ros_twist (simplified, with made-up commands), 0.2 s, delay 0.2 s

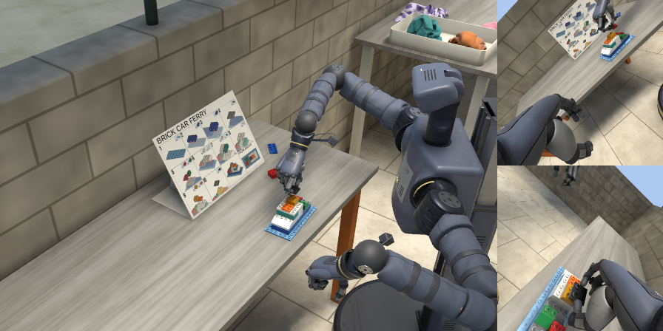R 449 -36 117, 0 1 -100, 43 90 1, 16, tips 17 25 107, 17 67 108, 7 45 63, -10 42 56, -22 41 51. L 358 421 164, 0 1 -100, -77 64 0, 44, tips 15 -17 124, 23 -76 125, 7 -76 125, -10 -40 66, -21 -39 60. Base. Camera 472 1349 1177, 7 -82 -57, -100 -9 0

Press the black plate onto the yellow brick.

right_twist: {linear: {x: 0.005, y: -0.001, z: -0.007}, angular: {x: 0.00, y: 0.00, z: 0.00}}
right_gripper: {position: 0.001}
right_thumb: {thumb_x: 0.000, thumb_y: 0.000, thumb_z: 0.000}
right_index: {index_x: 0.000, index_y: 0.000, index_z: 0.000}
right_middle: {middle_x: 0.000, middle_y: 0.000, middle_z: 0.000}
right_ring: {ring_x: 0.000, ring_y: 0.000, ring_z: 0.000}
right_little: {little_x: 0.000, little_y: 0.000, little_z: 0.000}
left_twist: {linear: {x: 0.000, y: 0.000, z: 0.000}, angular: {x: 0.00, y: 0.00, z: 0.00}}
left_gripper: {position: 0.044}
left_thumb: {thumb_x: 0.000, thumb_y: 0.000, thumb_z: 0.000}
left_index: {index_x: 0.000, index_y: 0.000, index_z: 0.000}
left_middle: {middle_x: 0.000, middle_y: 0.000, middle_z: 0.000}
left_ring: {ring_x: 0.000, ring_y: 0.000, ring_z: 0.000}
left_little: {little_x: 0.000, little_y: 0.000, little_z: 0.000}
cmd_vel: {linear: {x: 0.000, y: 0.000}, angular: {z: 0.00}}
